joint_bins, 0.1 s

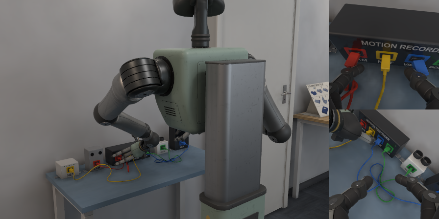R joints -16 35 13 122 -51 -26 111, 514 -265 938, 72 40 -57, 66 -66 37, 36, tips 0 -28 145, 23 102 129, 0 26 146, -23 103 129. L joints 63 0 -107 66 -22 -64 -142, 666 -67 824, 81 5 -59, 5 -100 -2, 66, tips 0 43 144, 23 -102 129, 0 -41 147, -23 -103 129. Torso joints 798. Base. Camera -818 795 1423, 79 -58 -20, -59 -80 -1

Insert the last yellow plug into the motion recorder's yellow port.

128 128 128 128 128 128 128 73 128 128 128 128 128 128 128 128 128 128 128 128 128 128 128 129 128 127 128 255 128 128 128 128 128 128 128 127 128 128 128 128 128 128 128 128
